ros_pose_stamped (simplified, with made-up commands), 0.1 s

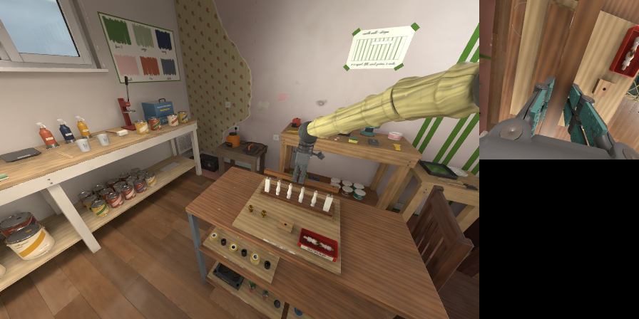R 839 -39 963, -1 1 -100, -99 17 1, 28. Camera 137 29 1408, 83 28 -47, 32 -95 0
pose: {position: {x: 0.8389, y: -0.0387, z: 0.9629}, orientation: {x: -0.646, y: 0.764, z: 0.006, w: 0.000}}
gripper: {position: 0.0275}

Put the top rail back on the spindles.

pose: {position: {x: 0.8394, y: -0.0387, z: 0.9611}, orientation: {x: -0.646, y: 0.763, z: 0.004, w: 0.001}}
gripper: {position: 0.0000}
